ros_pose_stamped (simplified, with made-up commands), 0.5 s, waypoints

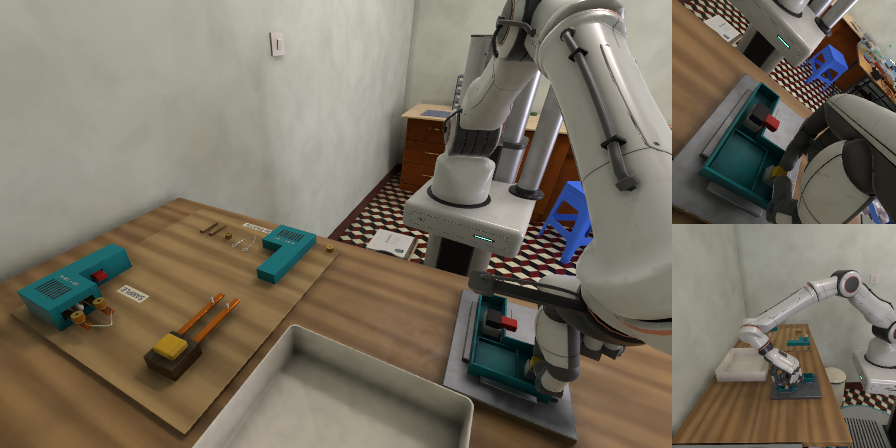R 536 257 38, 1 9 -100, -100 -9 -2, 0, tips 24 51 154, 26 80 157, 9 64 89, -15 61 79, -31 60 72. Base. Camera 925 174 433, -71 -48 -51, -57 82 0
pose: {position: {x: 0.5359, y: 0.2566, z: 0.0379}, orientation: {x: -0.738, y: 0.673, z: 0.026, w: 0.037}}
gripper: {position: 0.0002}
thumb: {thumb_x: 0.0242, thumb_y: 0.0508, thumb_z: 0.1541}
index: {index_x: 0.0258, index_y: 0.0804, index_z: 0.1565}
middle: {middle_x: 0.0094, middle_y: 0.0642, middle_z: 0.0885}
ring: {ring_x: -0.0146, ring_y: 0.0610, ring_z: 0.0792}
little: {little_x: -0.0312, little_y: 0.0596, little_z: 0.0724}
base: {forward: 0.0000, left: 0.0000, turn_left: 0.000}

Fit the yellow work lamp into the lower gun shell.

pose: {position: {x: 0.5356, y: 0.2567, z: 0.0377}, orientation: {x: -0.738, y: 0.673, z: 0.026, w: 0.037}}
gripper: {position: 0.0062}
thumb: {thumb_x: 0.0240, thumb_y: 0.0457, thumb_z: 0.1542}
index: {index_x: 0.0252, index_y: 0.0858, index_z: 0.1567}
middle: {middle_x: 0.0094, middle_y: 0.0637, middle_z: 0.0895}
ring: {ring_x: -0.0150, ring_y: 0.0615, ring_z: 0.0788}
little: {little_x: -0.0306, little_y: 0.0595, little_z: 0.0725}
base: {forward: 0.0001, left: 0.0000, turn_left: 0.000}
